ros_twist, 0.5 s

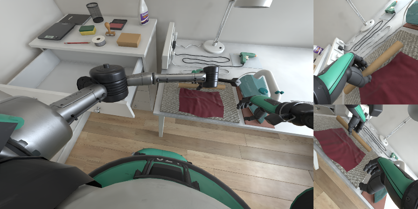R 390 -336 90, 1 0 -100, 96 28 1, 40, tips 15 20 124, 21 74 125, 4 74 125, -12 75 122, -28 76 109. L 531 -140 74, 9 1 -100, -99 6 -9, 20, tips 16 -29 124, 21 -65 125, 3 -63 125, -13 -61 122, -28 -62 109. Base. Camera 125 12 534, 48 10 -87, 17 -99 -2

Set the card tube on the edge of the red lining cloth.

right_twist: {linear: {x: -0.002, y: -0.001, z: 0.000}, angular: {x: 0.00, y: 0.00, z: 0.00}}
right_gripper: {position: 0.039}
right_thumb: {thumb_x: 0.000, thumb_y: 0.000, thumb_z: 0.000}
right_index: {index_x: 0.000, index_y: 0.000, index_z: 0.000}
right_middle: {middle_x: 0.000, middle_y: 0.000, middle_z: 0.000}
right_ring: {ring_x: 0.000, ring_y: 0.000, ring_z: 0.000}
right_little: {little_x: 0.000, little_y: 0.000, little_z: 0.000}
left_twist: {linear: {x: -0.127, y: -0.023, z: -0.028}, angular: {x: 0.00, y: 0.00, z: -0.02}}
left_gripper: {position: 0.005}
left_thumb: {thumb_x: -0.004, thumb_y: 0.001, thumb_z: 0.001}
left_index: {index_x: 0.000, index_y: 0.000, index_z: 0.000}
left_middle: {middle_x: 0.000, middle_y: 0.000, middle_z: 0.000}
left_ring: {ring_x: 0.000, ring_y: 0.000, ring_z: 0.000}
left_little: {little_x: 0.000, little_y: 0.000, little_z: 0.000}
cmd_vel: {linear: {x: 0.000, y: 0.000}, angular: {z: 0.000}}
